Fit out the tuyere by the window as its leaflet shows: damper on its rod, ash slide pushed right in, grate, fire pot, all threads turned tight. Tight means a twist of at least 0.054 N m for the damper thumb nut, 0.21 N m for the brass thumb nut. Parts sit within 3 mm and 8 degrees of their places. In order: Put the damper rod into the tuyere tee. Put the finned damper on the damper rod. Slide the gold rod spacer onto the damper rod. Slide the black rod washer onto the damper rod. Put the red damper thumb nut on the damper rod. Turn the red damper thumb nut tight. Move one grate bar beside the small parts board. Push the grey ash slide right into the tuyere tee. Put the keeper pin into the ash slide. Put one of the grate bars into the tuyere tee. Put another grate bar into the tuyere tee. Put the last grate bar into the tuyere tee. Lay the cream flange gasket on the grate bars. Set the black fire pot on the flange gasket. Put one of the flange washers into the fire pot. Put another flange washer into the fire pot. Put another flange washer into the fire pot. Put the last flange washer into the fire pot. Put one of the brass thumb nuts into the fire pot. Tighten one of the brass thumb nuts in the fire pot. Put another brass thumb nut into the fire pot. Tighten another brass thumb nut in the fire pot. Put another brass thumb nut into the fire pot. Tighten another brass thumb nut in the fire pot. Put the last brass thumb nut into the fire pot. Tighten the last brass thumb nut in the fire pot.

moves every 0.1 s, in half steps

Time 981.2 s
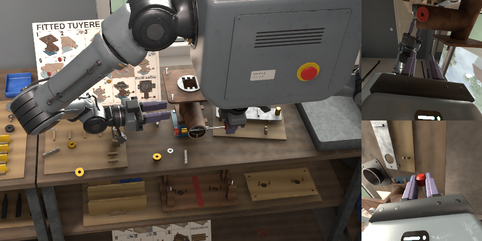C543 R548791548496596529515530406024e637726526 L499768540597503524476494597031e426705471

L498538498464504492500
L498538498464504492500
L500536498464504492500
L500538498464504492500
L500538498465504490500
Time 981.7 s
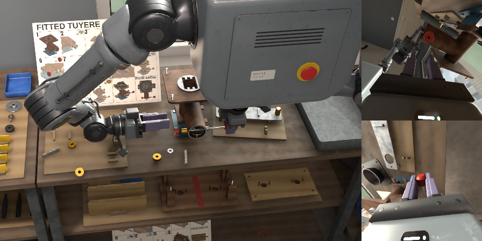C543 R548791548496596529515530406024e637726526 L499778540598502520480529594031e431711480

L500536500465504490500
L500536500466504492500
L504536500468504492500
L506532500472504494500
L512520501480504497500
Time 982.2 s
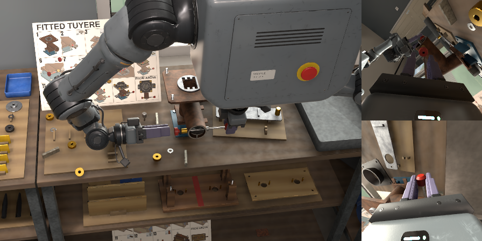C543 R548791548496596529515529406024e637726526 L500788540599500516487558580031e438716495

L514510501490502497500
L510504501
L502500500
hold
hold
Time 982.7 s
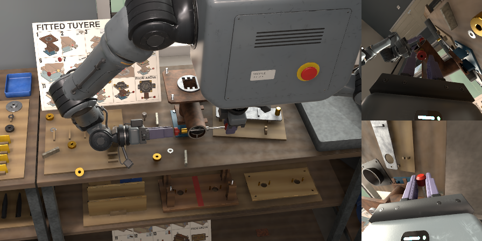C543 R548791548496596529515530406024e637726526 L503789540599500515488562578031e440717497

hold
hold
hold
hold
hold
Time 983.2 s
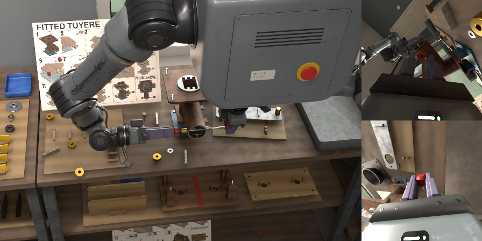C543 R548791548496596529515529406024e637726526 L503789540599500515488562578031e440717497

hold
hold
L506500500
L514502501
L518502501
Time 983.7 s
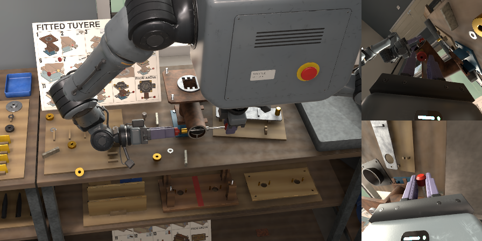C543 R548791548496596529515529406024e637726526 L504790540599500515488562578031e441717496

L514500501
L508500501
hold
hold
L498500500498500502490
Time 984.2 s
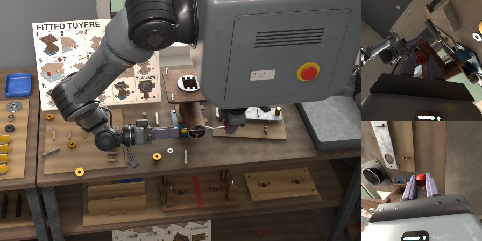C543 R548791548496596529515529406024e637726526 L507790540599500515488562578031e441718495

hold
L496500500500500500500
L498498500
hold
hold
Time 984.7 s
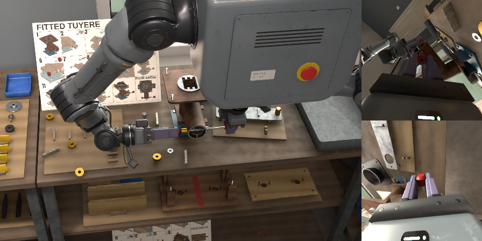C543 R548791548496596529515530406024e637726526 L506790540599500516488562577025e441718495

L498500500500500500493
L498500500500500500504
hold
hold
hold
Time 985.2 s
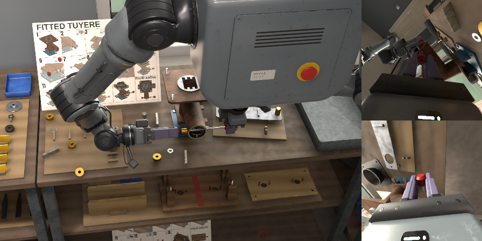C543 R548791548496596529515530406024e637726526 L506790540599500516488562577025e441718495

hold
hold
L500498500522500503500
L500498500548500507500
L500500500573500513500
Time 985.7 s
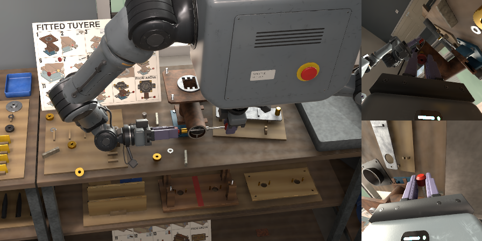C543 R548791548496596529515530406024e637726526 L506790540599500516487552584025e440717494

L500500500591500516500
L500498500599500516500
L500498498601500517500
L500498498601500519500
L500500498601500519500
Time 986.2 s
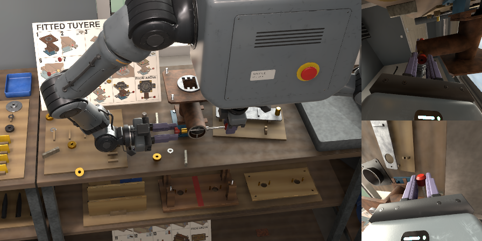C543 R548791548496596529516529406024e637726526 L506790541599500516486455588025e435714493

L500500498601502517500
L500500498601502519500
L500500498601500519500
L500500498601500519500
L500500496601500519500
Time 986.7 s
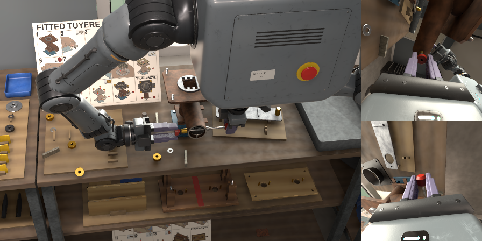C543 R548791548496596529516530406024e637726526 L507790541599500516499400510025e432710494

L500502496601500517500
L500502496601502517500
L500502498601502519500
L500502498601500519500
L500502498601500519500
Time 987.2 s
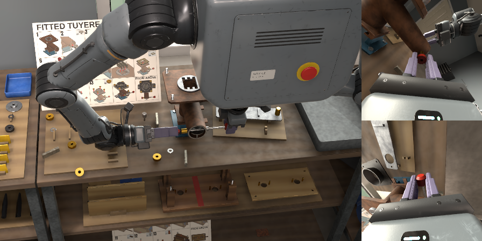C543 R548791548496596529516530406024e637726526 L507789541599500516512438423025e431709497

L500502498601500519500
L500502498599502518500
L500504498601502519500
L500504498597500518510
L500504500579500515506
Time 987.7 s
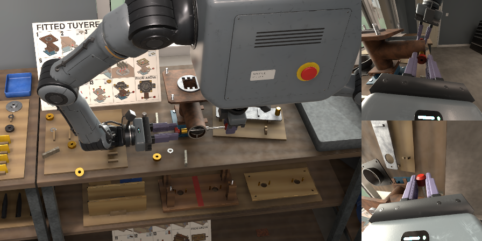C543 R548791548496596529516530406024e637726526 L507789540599500516515531406025e432709500

L500504500555502512500
L500502500530502506500e509506513
hold
hold
hold
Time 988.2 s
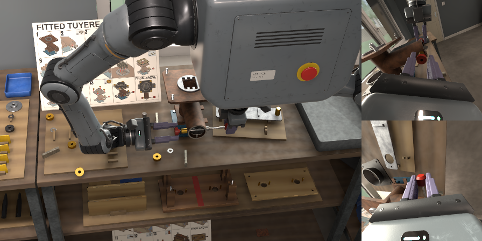C543 R548791548496596529515530406024e637726526 L507790540599500515513556418031e434710502

hold
hold
L498500500478500497500
L498500500454500493500e500500500
L496500500431500489500
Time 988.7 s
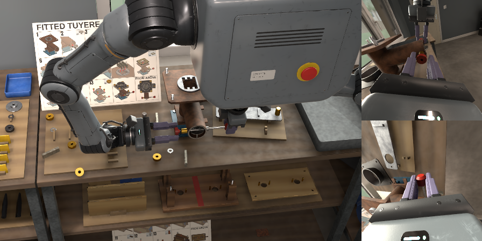C543 R548791548496596529515529406024e637726526 L507790540599500515514545412031e434710502

L498500500411500484500
L498500498405500484500
L498500498403500484500
L498500502403500484500
L498500500403500484500
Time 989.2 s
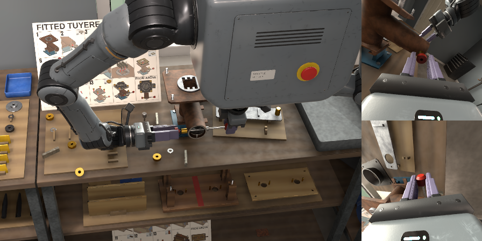C543 R548791548496596529515529406024e637726526 L507790540599500515513451414031e432709499

L496500500403500484500
L498500498401500484500
L500500500401500484500
L498500500403500484500
L498500500403500484500
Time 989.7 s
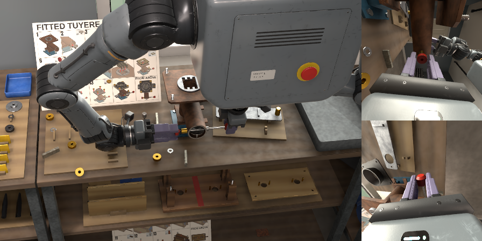C543 R548791548496596529515529406024e637726526 L507790540599500516501400490031e431709496

L498500500403500484500
L498500500403500484500
L498500500403500484500
L498500500403500484500
L498500500403500484500
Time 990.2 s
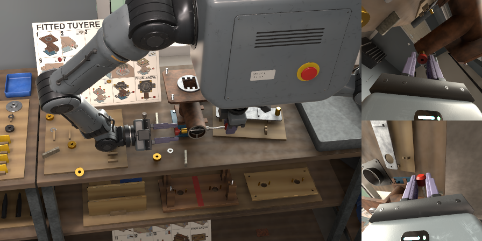C543 R548791548496596529515529406024e637726526 L507790540599500516488435575031e432711493

L498500500403500482500
L498500500403500482500
L500498500403502484500
L498500500405502484490
L498500500425500487500
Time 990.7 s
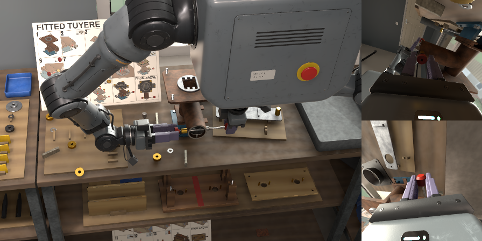C543 R548791548496596529515529406024e637726526 L507790540599500515485525596031e436714493

L498500500447500491500
L498500500470500494500
L498500500492500497494
L498500500500500500494
hold
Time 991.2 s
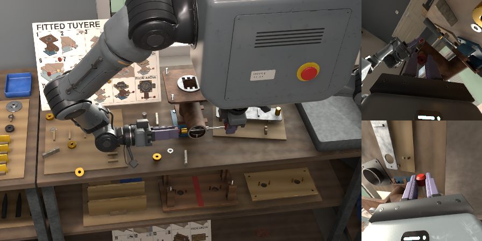C543 R548791548496596529515529406024e637726526 L507790540599500516486549586025e437715493

hold
hold
L498500500522500503500
L498500500550500509500
L498500500575500515500
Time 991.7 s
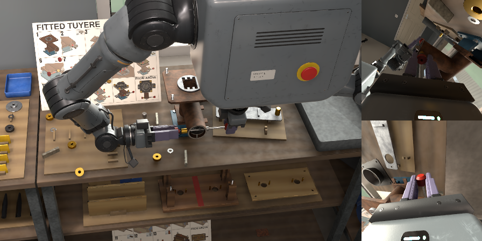C543 R548791548496596529515530406024e637726526 L507790540599500516485532594025e436715493

L498500500593500516500
L498500500601500519500
L498498498605500519500
L498500498605500519500
L498500498603500519500
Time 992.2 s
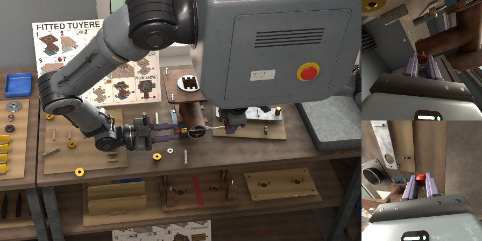C543 R548791548496596529516530406024e637726526 L507790541599500516487439578025e433711494

L498500498603500519500
L498500498603502519500
L498500498603502519500
L498500498603500519500
L498500498603500519500
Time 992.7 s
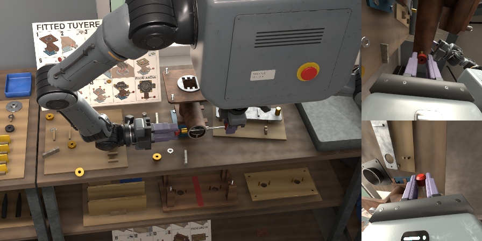C543 R548791548496596529516530406024e637726526 L507790541599500516502401490025e431709496

L498502498603502519500
L498502498603502519500
L498502498603500519500
L498502498603500519500
L498502498603502519500
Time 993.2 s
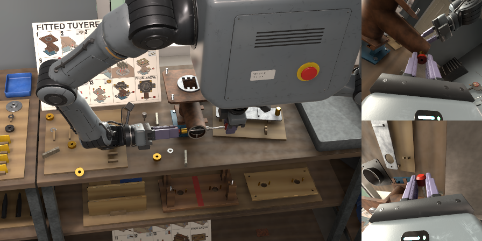C543 R548791548496596529516530406024e637726526 L507789541599500516514448416025e431709499

L498502498603502519500
L498502498603500519500
L498502498605500519500
L498502500601502519510
L498502500581502515506
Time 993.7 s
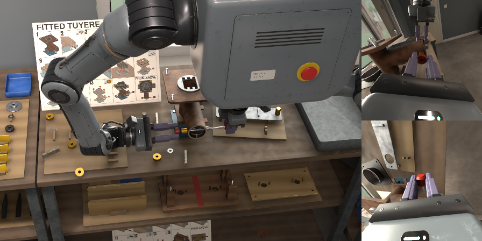C543 R548791548496596529515530406024e637726526 L507789540599500516513554417025e435711503

L498502500557500512500e523514516
L498502500530500506500
hold
hold
L498500500500500500500
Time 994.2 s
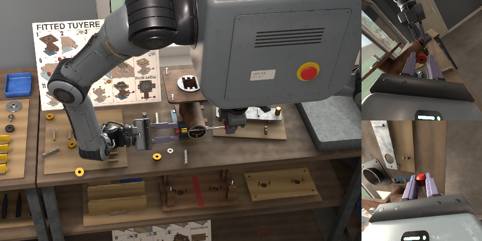C543 R548791548496596529515530406024e637726526 L507790540599500516510575435031e438713505

hold
hold
hold
L498500498478500497500
L498500498452500491500
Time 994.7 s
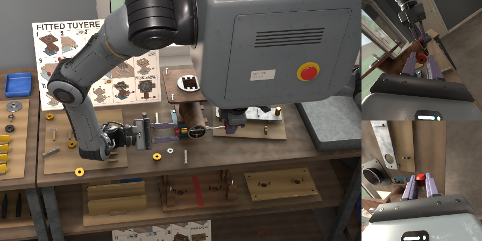C543 R548791548496596529515530406024e637726526 L507790540599500516511570430031e438712505

L498500500427500487500
L500500500409500484500
L498500500401500484500
L498500498399502483500
L496500500399500483500
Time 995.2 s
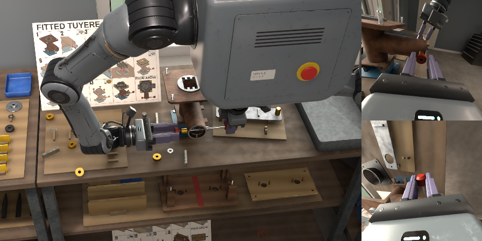C543 R548791548496596529515530406024e637726526 L507790540599500515515492402031e434710502

L498500500399500483500
L498500500399500481500
L498500500399500481500
L498500498401500484500
L498500500401500484500
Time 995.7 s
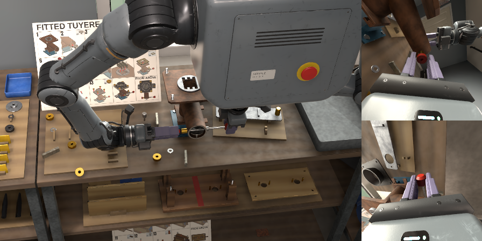C543 R548791548496596529515530406024e637726526 L507790540599500516507412453031e431709498

L498500500399500483500
L498500500399500483500
L498500500399500483500
L498500500399500481500
L498500500401500482500
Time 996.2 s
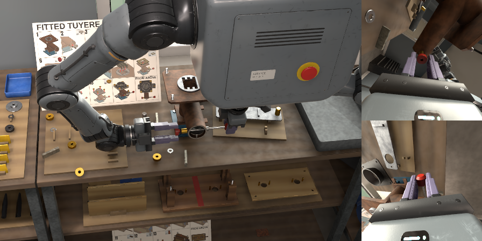C543 R548791548496596529515529406024e637726526 L507790540599500516492412548031e431710495

L498500500401502484500
L498500500399502483500
L498500500399500483500
L498500500399500483500
L498500500401500482500
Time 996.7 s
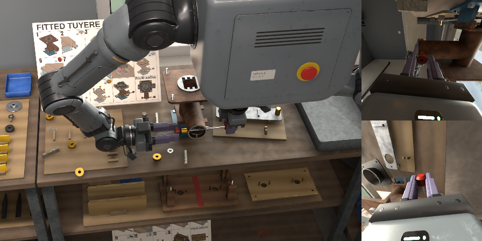C543 R548791548496596529515530406024e637726526 L507790540599500516484493599031e433712493

L498500500401500482500
L498500500399500481500
L498498500399500483500
L500500500399502483500
L498500500399502481500
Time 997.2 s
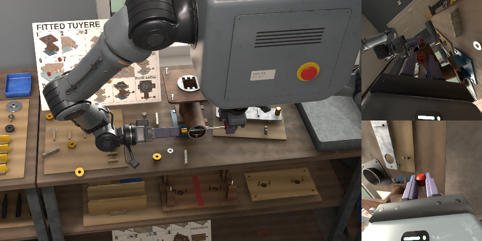C543 R548791548496596529515530406024e637726526 L507790540599500516490580560031e438716493

L498500500405500482490
L498500498423500487500
L500500498445500490500
L498500502470500494500
hold
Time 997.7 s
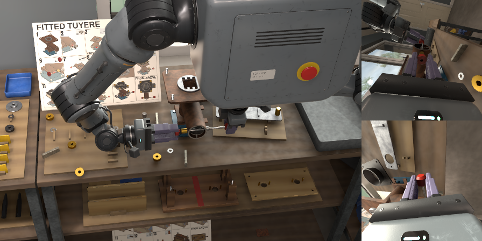C543 R548791548496596529515529406024e637726526 L507790540599500516500600500025e442718495

hold
L498500500502500502493
L498500500502500502504
hold
L498500500500500500500
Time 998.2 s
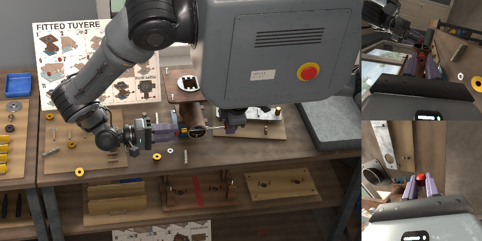C543 R548791548496596529515530406024e637726526 L507790540599500516500600499025e442718494

hold
hold
L498500502524500504500
L498500502550500509500
L498500502573500513500
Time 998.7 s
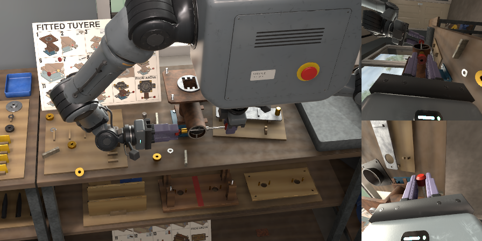C543 R548791548496596529515530406024e637726526 L507790540599500515498599512025e440718494

L498500500593500516500
L498500500603500519500
L498500500603500519500
L498500500603500517500
L498498498603500517500
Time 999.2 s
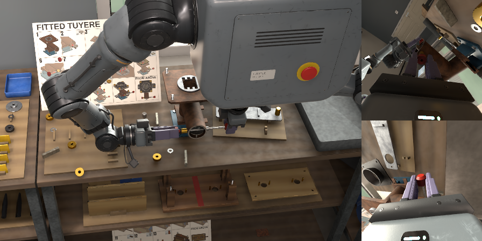C543 R548791548496596529515530406024e637726526 L507790541599500516486540590025e436714493

L498498498603500519500
L498498498603500519500
L498500498603502519500
L498500498603502519500
L500500498603502519500
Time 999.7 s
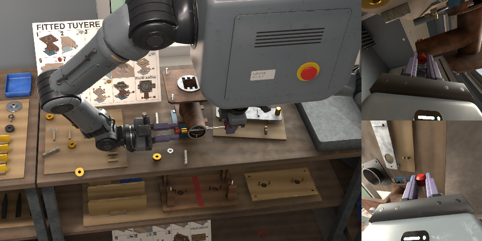C543 R548791548496596529515530406024e637726526 L507790541599500516487443581025e432711494

L500500498603502519500
L500500498603502519500
L500500496601500519500
L500502496601500519500
L500502496603502519500
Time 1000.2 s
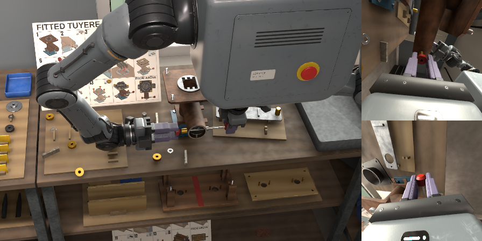C543 R548791548496596529516530406024e637726526 L507789541599500516499400505025e431709496

L500502496603502519500
L500502496603502519500
L500502498603500519500
L500502498603500519500
L500502498601502519500
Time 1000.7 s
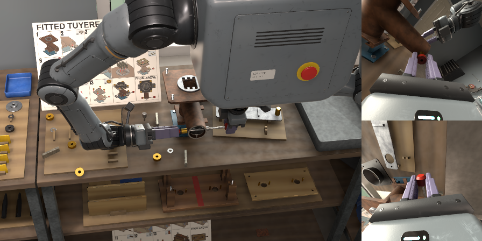C543 R548791548496596529516530406024e637726526 L507789541599500516514452413025e432709500

L500502498601502519500
L500504498603500519500
L500504498603502519500
L500502500603502519500
L500502500599500518510
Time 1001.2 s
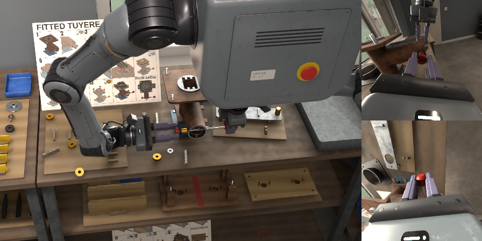C543 R548791548496596529515530406024e637726526 L507789540599500516514549414025e436711504

L498504500581500515506
L498502500557500512500e521514513
L498502500530500506500
L498502502508502503500
hold
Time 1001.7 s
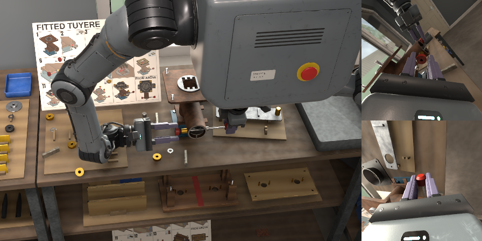C543 R548791548496596529515530406024e637726526 L507790540599500515509583445031e440714506

hold
hold
hold
hold
L498500498478500497500
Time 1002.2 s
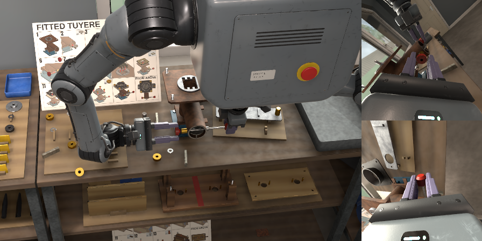C543 R548791548496596529515530406024e637726526 L507790541599500515508583445031e440714506

L498500498454500493500
L498500500429500487500
L498500502409498484500
L498500498401500484500
L498500500401500484500
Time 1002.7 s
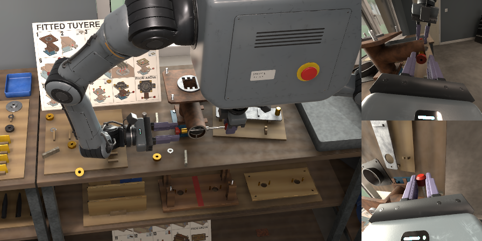C543 R548791548496596529515530406024e637726526 L507790540599500515515525404031e436711504

L498500500401500484500
L498500498401500484500
L498500500401500484500
L498500500401500484500
L496500500401500484500
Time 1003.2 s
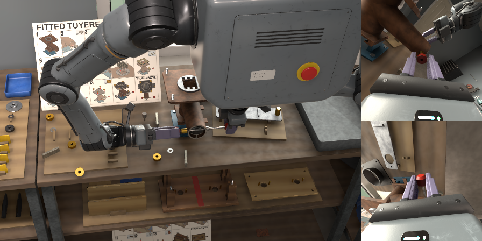C543 R548791548496596529515530406024e637726526 L508790540599500515512441420031e432709500

L498500500401500482500
L498500500401500484500
L498500500401500484500
L498500500401500484500
L498500500401500484500
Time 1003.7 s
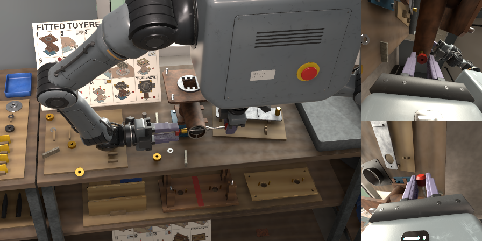C543 R548791548496596529515529406024e637726526 L507790540599500516498401513031e431709497

L498500500401500484500
L498500500401500484500
L498500500401500484500
L498500500401500482500
L498500500401500482500
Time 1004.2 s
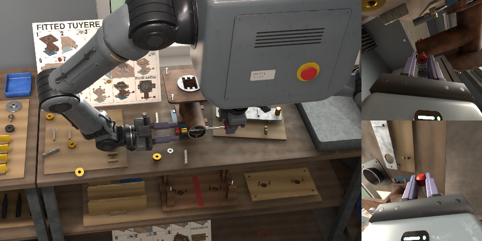C543 R548791548496596529515529406024e637726526 L507790540599500516486456589031e432711494

L500500500401502484500
L498500500401502484500
L498500500401500482500
L498500500401500482500
L498500500401500484500
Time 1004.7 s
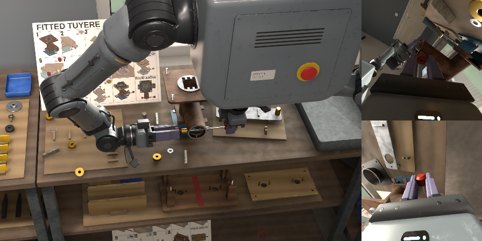C543 R548791548496596529515530406024e637726526 L507790540599500516487550585031e435714493

L498498500401500484500
L498500498405500484490
L498500500421502485500
L498500500445502488500
L500498502472500494500
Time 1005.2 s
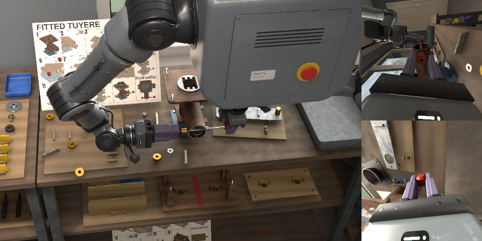C543 R548791548496596529515530406024e637726526 L507790541599500515497597523031e439717494

L498500500492500499500
L498500500500500500494
hold
hold
hold
L498500500522500505500
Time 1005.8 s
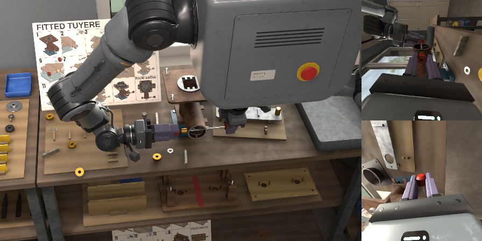C543 R548791548496596529515530406024e637726526 L507790541599500515497598519025e440717494

L498500500546500509500
L498500500569500513500
L498500500591500516500
L498500500599500518500
L498500498599500518500
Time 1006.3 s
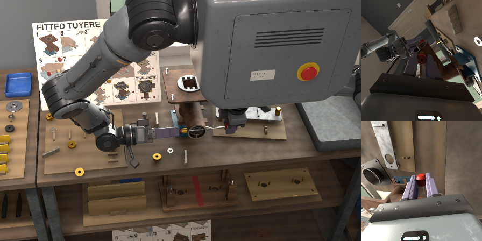C543 R548791548496596529515530406024e637726526 L507790541599500515488560579025e436714493

L500500498599500516500
L500500498599500516500
L500500498599500518500
L500500498599500518500
L500500498599502516500
